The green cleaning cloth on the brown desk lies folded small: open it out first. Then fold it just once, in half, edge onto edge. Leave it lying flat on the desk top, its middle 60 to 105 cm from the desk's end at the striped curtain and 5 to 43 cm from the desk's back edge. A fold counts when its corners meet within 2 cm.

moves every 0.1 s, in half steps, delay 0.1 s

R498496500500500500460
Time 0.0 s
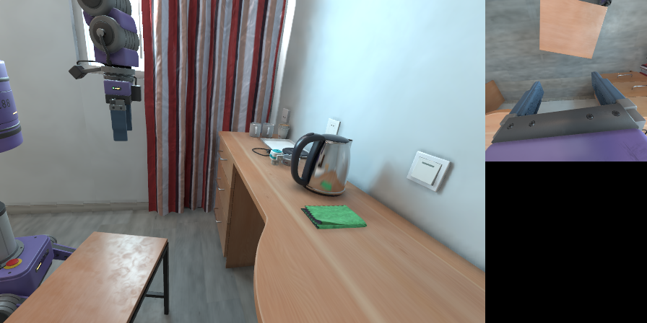C521 R424541388500600500466500594093e389429391

R511496480501500496460
R532498450504498487460
R547502427507496483466
R548502423507496483500
R550502423507498481500
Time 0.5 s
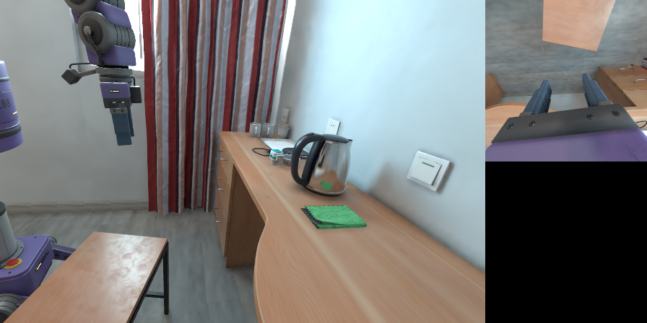C521 R435541372512599506464499593048e388433378

R548502423507498481500
R550500423507498481500
R550500423505496481500
R550502423505496481500
R550502423507498481500
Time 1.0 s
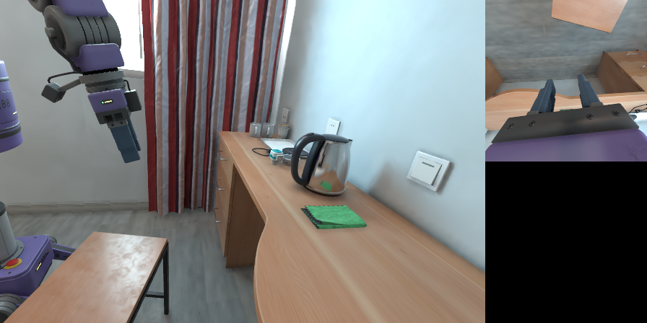C521 R447542353526596512461499592045e388444365

R550502421507498481500
R550502421507498481500
R535502443504498485500
R514500477
hold
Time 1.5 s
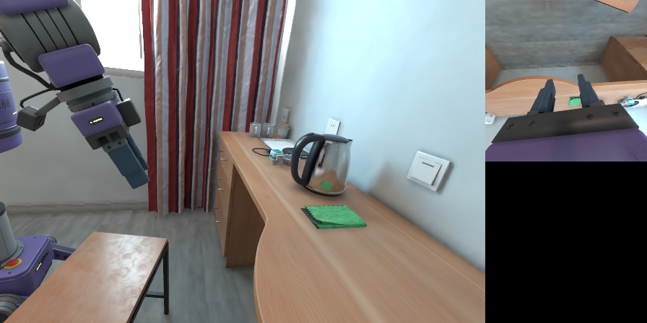C521 R458543336538591517459500591045e390458357

R497496505500500498500
hold
hold
B500503499
B501509496
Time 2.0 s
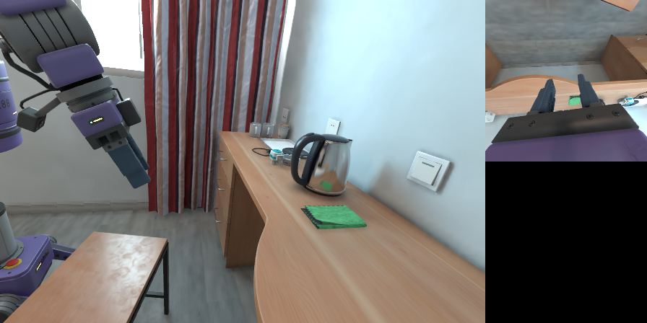C521 R458543336539591517459500591045e390458357

B502519491
B503529487
B504538483
B505546479
B506552476
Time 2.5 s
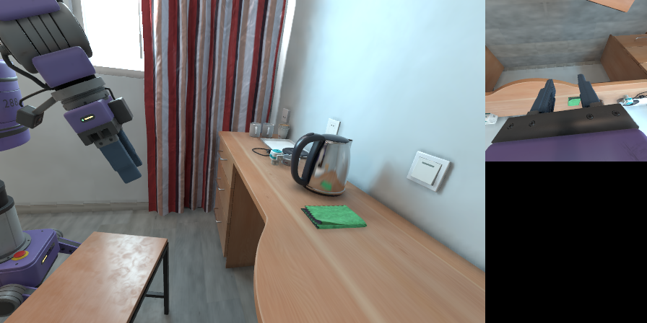C521 R448543345539591515465500594045e383456368

B506557474
B507561472
B507565470
B508567469
B508568469
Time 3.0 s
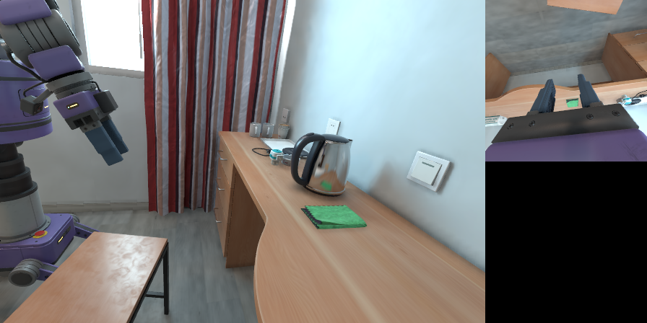C521 R435543359541591510475500597045e371457390

B508567469
B508564470
B507560472
B506556475
B505550477
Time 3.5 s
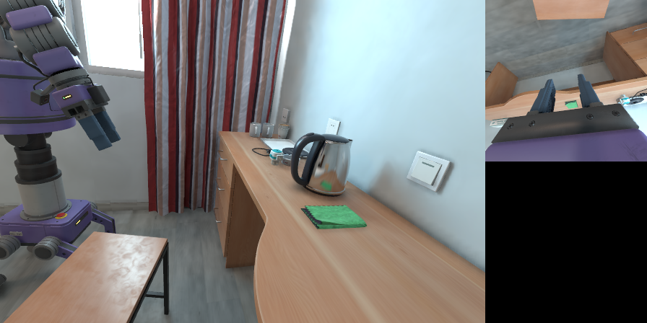C521 R421543376542591506486500599045e361458413

B505543480
B504535484
B503527488
B502518492
hold
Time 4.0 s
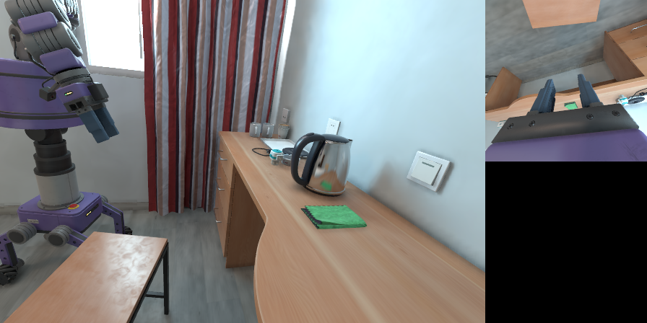C521 R415543386542591503492501600045e358459426

B503501500
B509499500
B517499499
B524499499
B532499500
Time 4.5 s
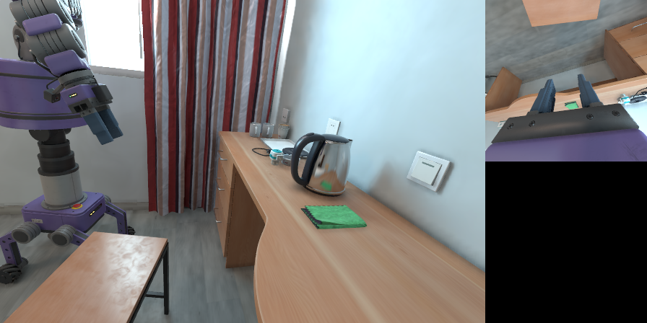C521 R423543384542591503492500600045e364459426

B539499500
B545498499
B551498499
B556497499
B561497499
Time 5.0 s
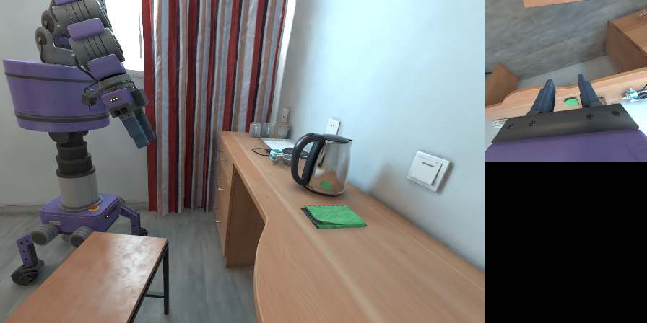C521 R450543384542591503492500600045e390458425

B564496499
B567496499
B569497499
R498496502 B571497498
B571497498
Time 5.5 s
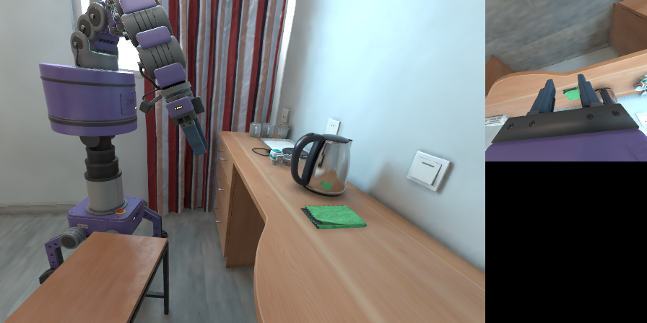C521 R487543382542591503492500600045e426458424

B571496499
B569496499
B567497499
B564497499
B561497499
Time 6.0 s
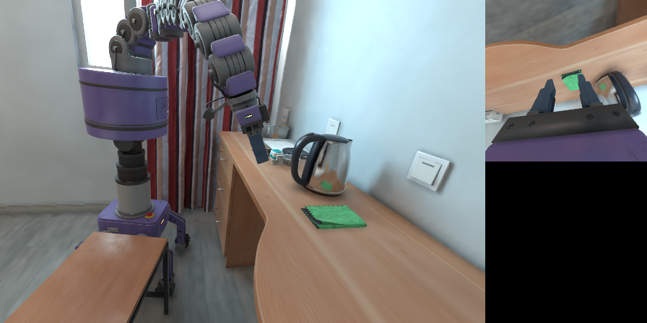C521 R524543380542591503493500600045e463458422

B556497499
B551498499
B545498499
B538498499
B531498500
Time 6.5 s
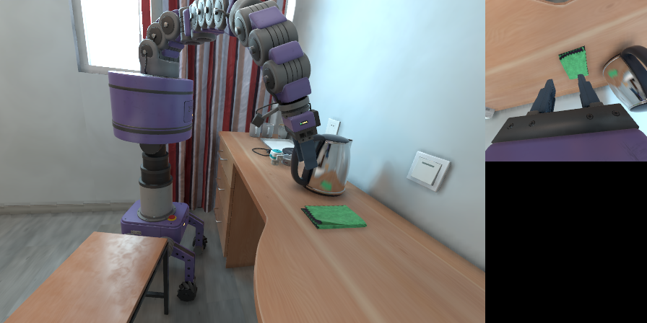C521 R549543378542591503493500600045e490458420

B524499500
B517500499
B509500499
hold
hold
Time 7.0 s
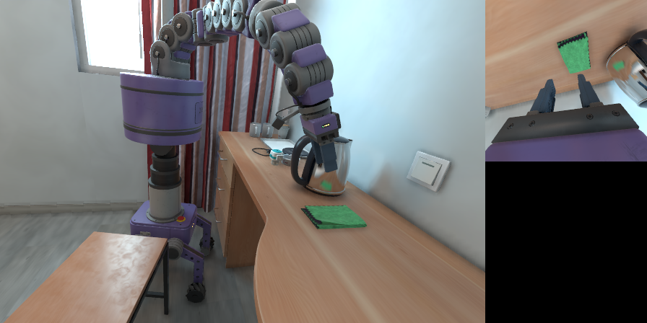C521 R555543378542591503493500600045e498458420

hold
hold
hold
hold
R498500502
R498510502e504520497
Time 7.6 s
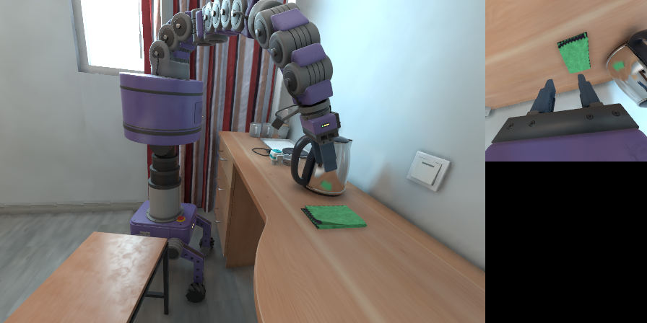C521 R554544378542591503493500600045e498458420

R498524502e502536500
R496538503e502548500
R498548502e504556497
R498546502e504556497
R498540500e502552498
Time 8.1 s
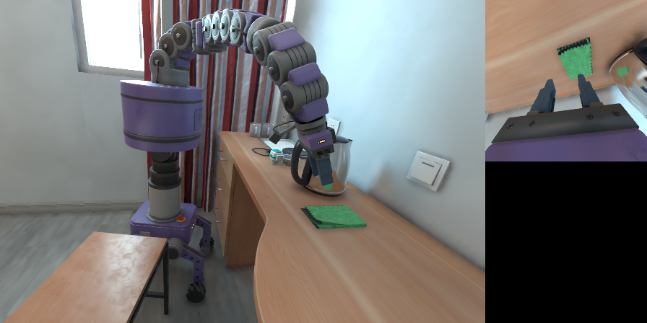C521 R554556378542591503493500600045e498469420

R498540502e502552498
R496540503e502552500
R498540502e502552500
R498538502e502550498
R498532500e502544498
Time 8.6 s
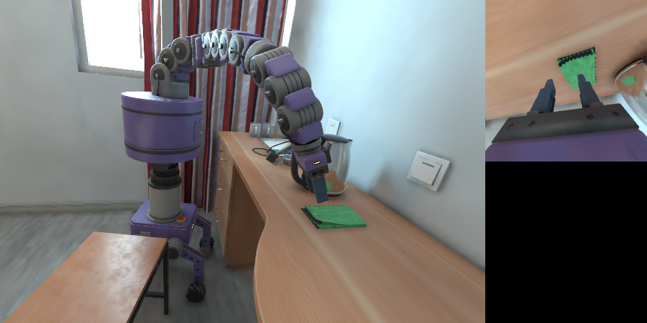C521 R554568378542591503493500600045e498482420

R498516502e502530500
R498502502
hold
hold
hold
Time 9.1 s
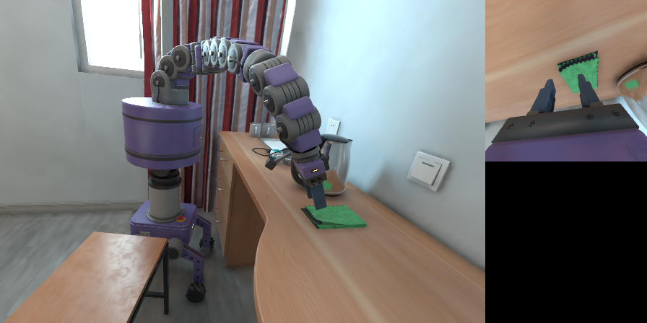C521 R554569378542591503493500600045e498484420

hold
R514514500
R532530499500498500500
R542540497
R540532495500498498500
R522518500
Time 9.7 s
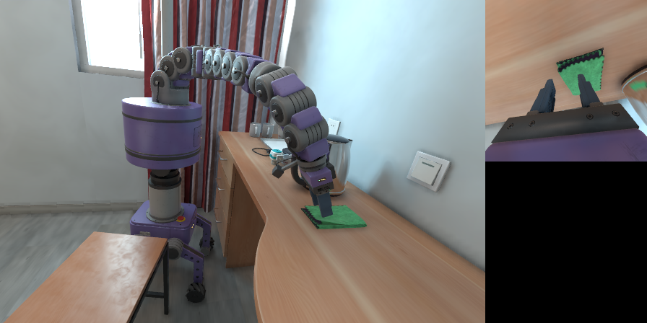C521 R562576377541591503492500600045e503499419

hold
R500492502
hold
hold
hold
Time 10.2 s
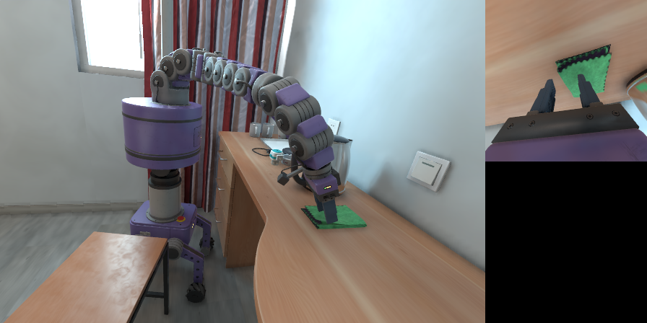C521 R564578377542591504492500600045e503500419

hold
hold
R496492503
hold
R496494503
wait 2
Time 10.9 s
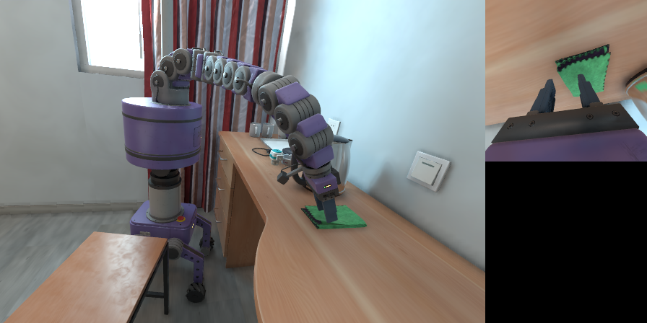C521 R564578377542591504492500600045e503499419

R498514502
R498530502e501524492
R498532502
R496518501e496512488
R496508503
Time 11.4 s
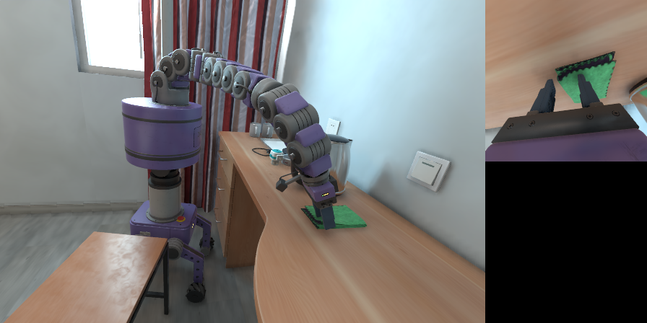C521 R564584377542591504492500600045e503502418

hold
hold
R498496502
hold
hold
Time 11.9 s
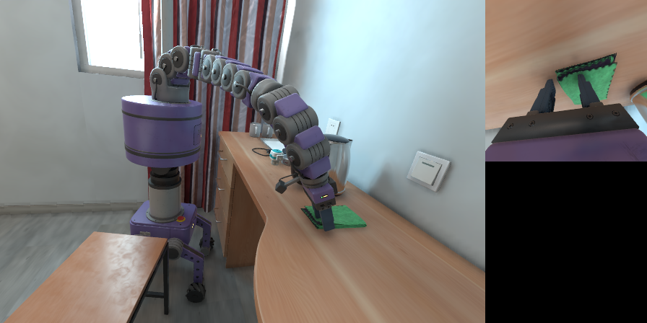C521 R563584377542591504492500600045e503502417

R498494500498500500497
R498492500
R498492502500500500497
hold
R498496500500500500497
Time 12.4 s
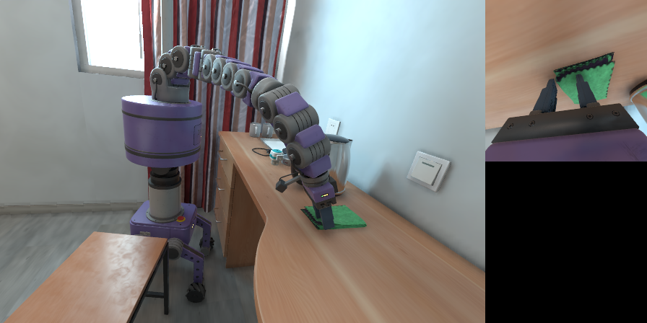C521 R563584377542591504491500600036e503501417

hold
R498496500500500498497
hold
R496496503500500500497
hold
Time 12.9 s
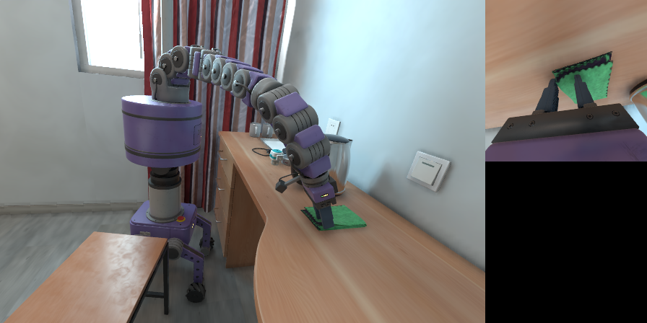C521 R563584377542591504491500600030e503501417

R498496502500500500497
hold
R498496500498500500497
hold
R498496502500500500497
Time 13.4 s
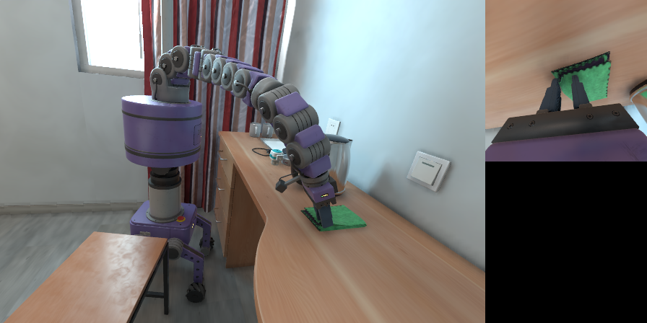C521 R563584377542591503491500600022e503501417

hold
R498496502500500500497
hold
R498496502500500500497
hold
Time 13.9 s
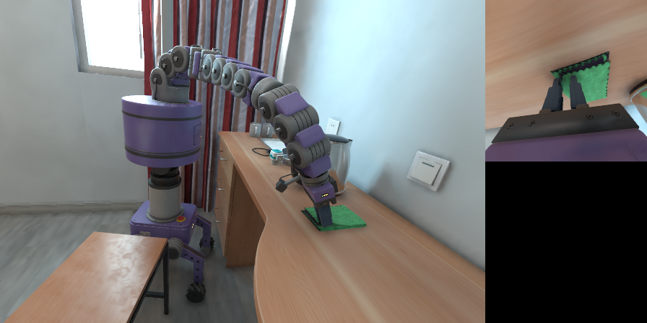C521 R563584377542591504491500600016e503501417

R498496500500500498497
hold
R498496500500500500497
hold
R496498503500500500497
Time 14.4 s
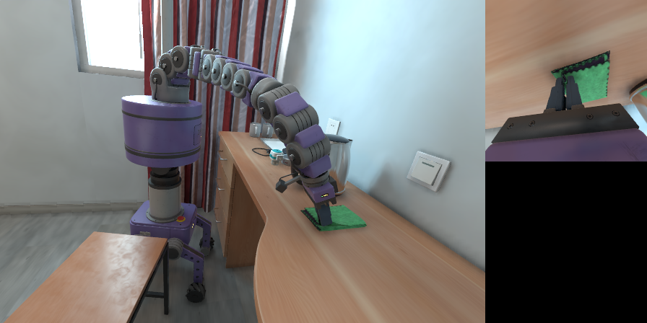C521 R564584377542591504491500600009e503501417

hold
R498496502
hold
R498492502498500500497
R496470503
R497446507
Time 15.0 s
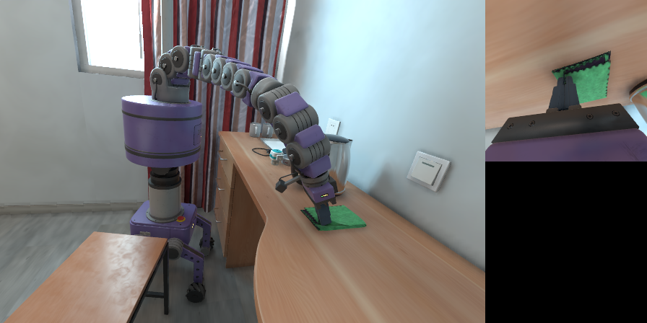C521 R563582377542591503491500600004e503498418

R493428509498496502507
R492420513495492505500
R487414520491486508500
R484406523488480512500
R480406526486476514500
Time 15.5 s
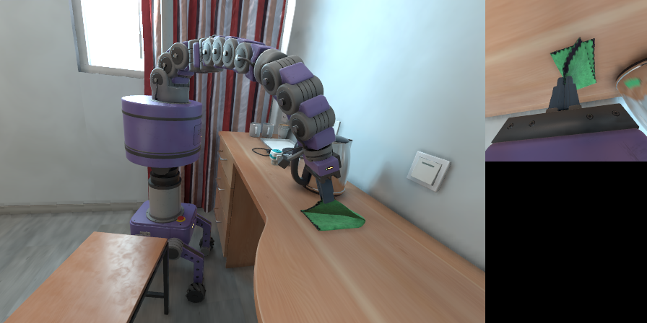C521 R561563380539592502484505599004e502475422

R480406526488476514500
R476410526490472514500
R470418529492468513500
R470424529494466513500
R470432529496466515500
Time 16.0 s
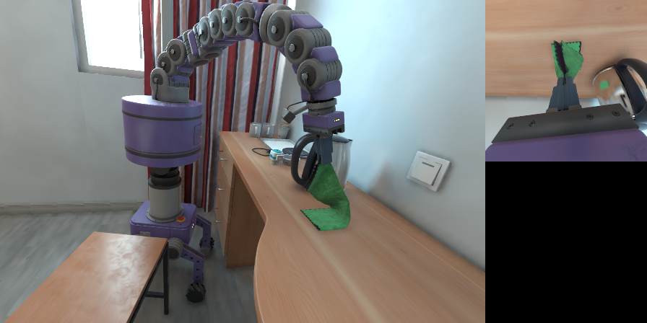C521 R555538389526597501455511589004e499453427

R470436527498466514500
R470436525498466512500
R470438529498464512500
R471438531498464512500
R469444534498464512500
